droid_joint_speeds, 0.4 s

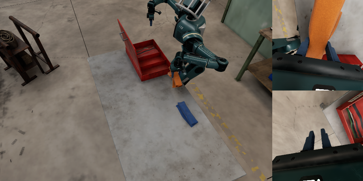R joints 100 67 -84 124 102 -100 58, 360 -267 186, 0 0 -100, -1 100 0, 20. L joints 85 125 -79 143 98 -93 -62, 180 419 134, 0 0 -100, 99 17 0, 46. Torso joints 335. Base. Camera 471 1518 1319, 3 -62 -78, -100 -1 -3

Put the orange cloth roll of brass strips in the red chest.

[0.00, 0.00, 0.00, 0.00, 0.00, 0.00, 0.00, 0.82, 0.02, -0.53, 0.43, 0.02, 0.33, -0.29, 0.15, 0.66, 0.000, 0.000, 0.000, 0.000]
